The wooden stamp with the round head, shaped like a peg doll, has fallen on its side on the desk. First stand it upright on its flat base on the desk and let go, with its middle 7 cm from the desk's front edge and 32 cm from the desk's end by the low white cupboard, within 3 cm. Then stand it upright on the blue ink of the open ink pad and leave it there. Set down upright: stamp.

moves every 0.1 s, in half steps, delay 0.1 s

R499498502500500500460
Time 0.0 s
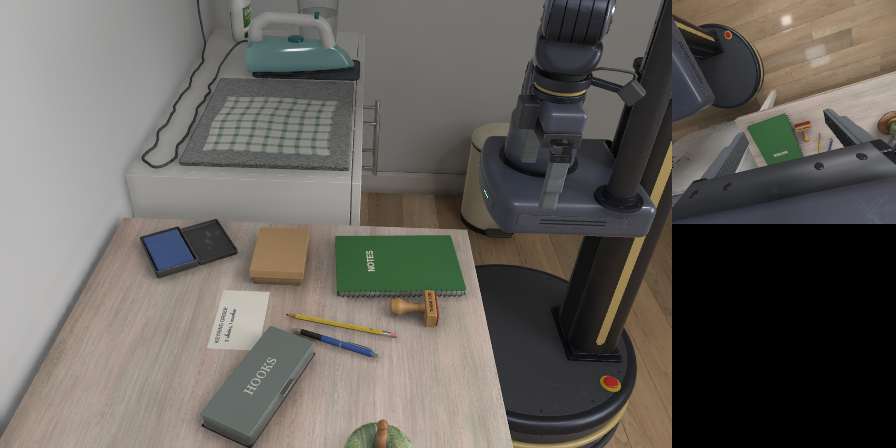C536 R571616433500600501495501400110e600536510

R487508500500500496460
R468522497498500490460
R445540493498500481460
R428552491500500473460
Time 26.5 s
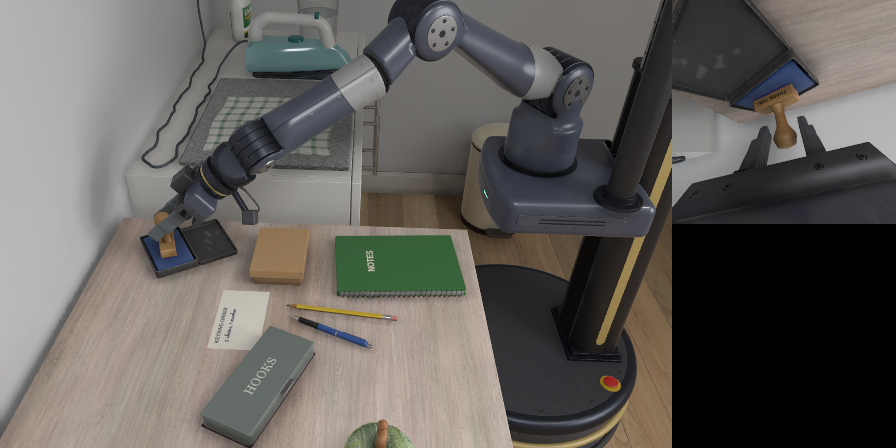C536 R426658462423564496505500400044e538581500

R536448504
R543426504
R542416505
R538418505
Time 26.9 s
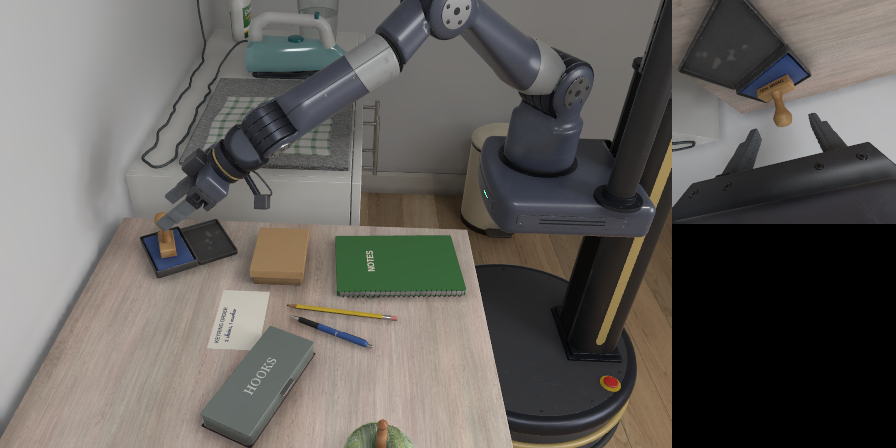C536 R433646463423564495505499400070e546568502

R529434505
R521450502
R514470503
hold
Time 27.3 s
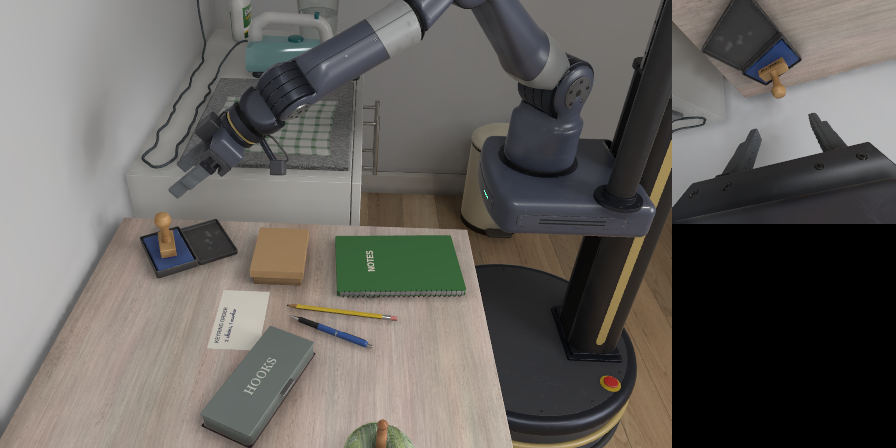C536 R439633463423564496505499400070e552561504

hold
hold
hold
hold
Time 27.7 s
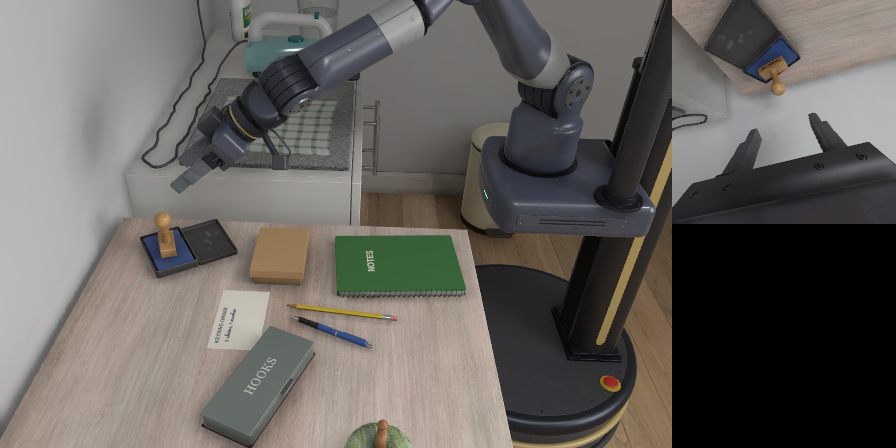C536 R439632463423564496505499400070e552561504

hold
hold
hold
hold
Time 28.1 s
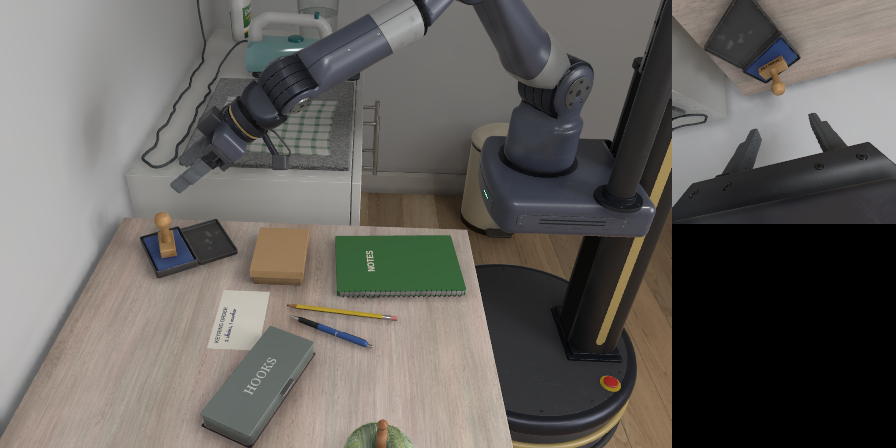C536 R439632463423564496505499400070e552561504

hold
hold
hold
hold
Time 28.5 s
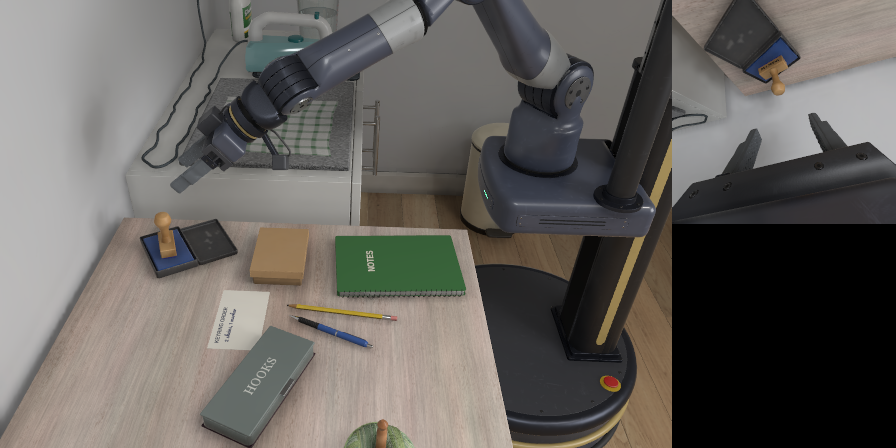C536 R439632463423564496505499400070e552561504

done
